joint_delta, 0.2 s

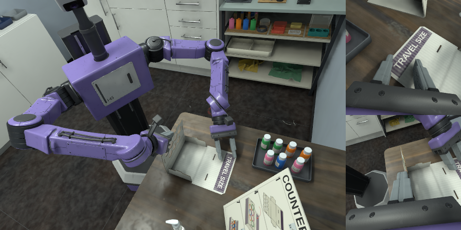R joints 118 25 60 82 11 -76 117, 493 27 142, -32 70 -64, 91 41 -1, 0. L joints 72 58 100 103 51 45 10, 636 176 20, 67 -41 -63, -52 -85 0, 44. Torso joints 553. Base. Camera 943 -144 777, -61 28 -74, 57 81 -17

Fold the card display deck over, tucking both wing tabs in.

R456443514400509468502501 L498494495492501504496500 B500500500
